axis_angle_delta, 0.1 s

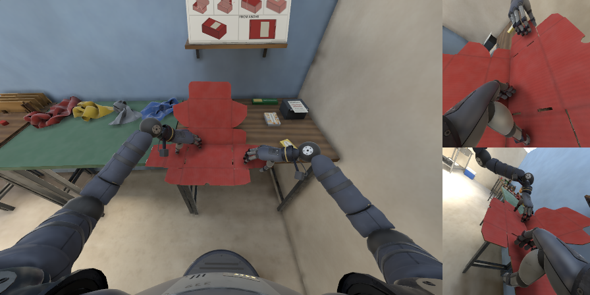R 502 -141 878, 11 36 -93, 27 88 38, 67, tips 15 5 124, 21 88 126, 4 88 125, -12 89 121, -27 87 110. L 586 164 884, 18 6 -98, -38 93 -2, 94, tips 10 7 124, 19 -103 124, 4 -101 125, -13 -101 122, -28 -101 104. Base. Head 1 49. Camera 125 0 1425, 66 1 -75, 1 -100 0

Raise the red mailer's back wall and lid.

right position: 1.2 -0.3 0.0; rotation: -0.88 0.15 0.45 0.2; gripper: 6.8; thumb: -0.2 0.0 -0.1; index: 0.0 0.1 0.0; middle: 0.0 0.0 0.0; ring: 0.0 0.0 0.0; little: -0.1 0.3 -0.1
left position: -0.2 0.3 -1.4; rotation: -0.02 0.62 0.79 1.7; gripper: 9.1; thumb: 0.5 -0.2 0.1; index: 0.2 0.2 0.1; middle: 0.1 0.2 0.0; ring: 0.1 0.0 0.0; little: 0.0 0.0 0.0
head: -0.2 0.0
